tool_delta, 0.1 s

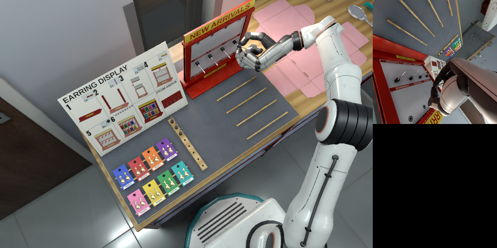R 189 845 635, -83 15 54, -38 55 -74, 0, tips 24 49 154, 26 77 157, 10 64 89, -15 60 80, -31 60 72. Base. Camera 1096, 0 93 36, 100 0 0

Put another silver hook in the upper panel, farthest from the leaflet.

R506468508518501516500t503520490i504481489m500500500r500500500l501500500 B500500500
